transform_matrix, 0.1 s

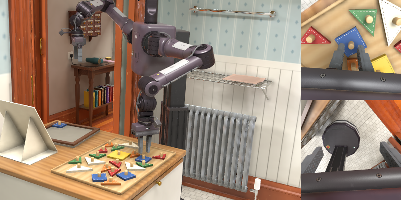R 423 -160 338, -4 3 -100, 10 -99 -4, 110. L 209 551 55, 0 0 -100, 98 21 0, 24. Base. Camera 631 2052 682, -27 -93 -25, -96 27 5
right matrix: 0.994 0.101 -0.036 0.423 0.103 -0.994 0.034 -0.160 -0.033 -0.038 -0.999 0.338; gripper: 0.110
left matrix: -0.212 0.977 0.000 0.209 0.977 0.212 -0.003 0.551 -0.003 -0.001 -1.000 0.055; gripper: 0.024
base: 0.000 0.000 0.000

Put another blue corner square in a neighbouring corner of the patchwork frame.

right matrix: 0.994 0.102 -0.036 0.423 0.103 -0.994 0.035 -0.160 -0.032 -0.039 -0.999 0.338
left matrix: -0.212 0.977 0.000 0.209 0.977 0.212 -0.003 0.549 -0.003 0.000 -1.000 0.055
